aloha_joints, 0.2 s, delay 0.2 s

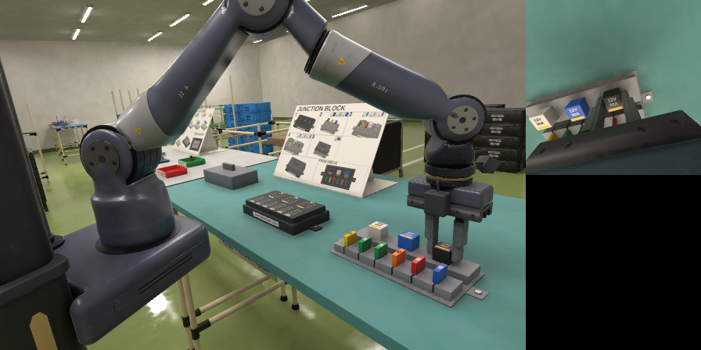R joints 70 58 62 0 59 -47, 251 -538 890, 0 -1 -100, -40 -92 0, 30. Torso joints 535. Base. Camera -303 -529 1173, 83 50 -25, 50 -86 -9
[1.229, 1.011, 1.087, 0.002, 1.034, -0.821, 0.27, 0.535, 0.000, 0.000, 0.000]

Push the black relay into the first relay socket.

[1.229, 1.007, 1.084, 0.002, 1.043, -0.821, 0.00, 0.535, 0.000, 0.000, 0.000]
